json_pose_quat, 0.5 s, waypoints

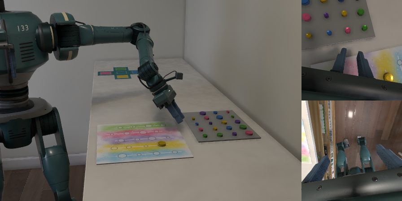R 347 -61 281, 0 0 -100, 0 -100 0, 110. L 382 539 56, 39 43 -81, 75 -66 1, 26. Base. Camera 1334 -53 510, -85 42 -33, 45 90 0
{"right": {"position": [0.347, -0.061, 0.281], "rotation": [0.001, -1.000, 0.000, 0.000], "gripper": 0.110}, "left": {"position": [0.382, 0.539, 0.056], "rotation": [0.122, -0.868, -0.393, -0.280], "gripper": 0.026}, "base": [0.000, 0.000, 0.000]}

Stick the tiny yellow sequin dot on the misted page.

{"left": {"position": [0.316, 0.645, 0.045], "rotation": [0.124, -0.869, -0.391, -0.277]}}
